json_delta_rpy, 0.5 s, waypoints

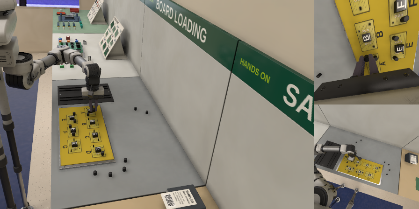R 580 -35 922, 1 0 -100, -100 0 -1, 14. Base. Camera 439 -1419 1729, 30 82 -48, 95 -29 9

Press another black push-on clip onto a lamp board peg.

{"arm": {"position": {"x": -30.0, "y": -13.7, "z": -9.8}, "rotation": {"roll": -0.2, "pitch": 0.3, "yaw": 0.0}, "grip": 0.00}, "base": {"forward": 0.0, "left": -0.1, "turn_left": 0.0}}
